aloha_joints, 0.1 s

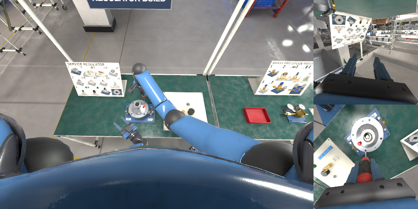R joints -35 35 69 0 -103 62, 536 102 238, 0 0 -100, 46 89 0, 30. L joints -46 -20 83 -89 -96 105, 346 258 176, 65 76 3, -75 63 22, 49. Torso joints 845. Base. Camera 93 1 942, 45 1 -89, 2 -100 0
[-0.810, -0.346, 1.442, -1.550, -1.681, 1.826, 0.52, -0.609, 0.606, 1.199, -0.001, -1.800, 1.085, 0.32, 0.845, 0.000, 0.000, 0.000]

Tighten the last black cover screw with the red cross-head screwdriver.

[-0.810, -0.346, 1.441, -1.550, -1.681, 1.827, 0.52, -0.609, 0.609, 1.195, 0.001, -1.800, 0.606, 0.01, 0.845, 0.000, 0.000, 0.000]
